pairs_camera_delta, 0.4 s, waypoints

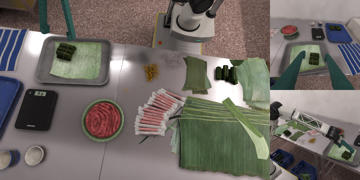R -413 -305 758, -19 79 58, -96 -27 6, 125. Camera 789, 2 -31 -95

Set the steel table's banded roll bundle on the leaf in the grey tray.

position x=+5 y=-26 z=-30 rotation rx=+0.1 ry=+0.1 rz=-0.2
